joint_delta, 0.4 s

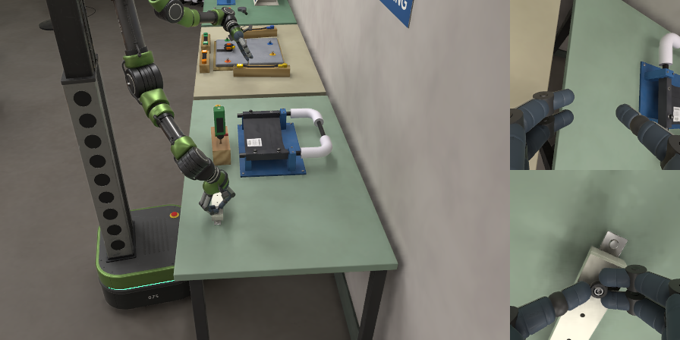R joints 68 8 60 43 -73 77, 300 -563 27, 2 0 -100, -94 -34 -2, 7, tips 0 -12 128, 12 12 130, -12 12 130. L joints 31 26 52 68 -104 48, 609 325 210, 38 -49 -79, -15 -87 47, 41, tips 0 30 145, 12 -29 146, -12 -29 146. Torso joints 833. Base. Camera 151 -1790 1049, 18 80 -57, 97 -23 -1

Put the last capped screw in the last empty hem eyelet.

R501488538495481518499t500501500i500498500m500499499 L500500500500500500501t500500500i500500500m500500500 B500500500
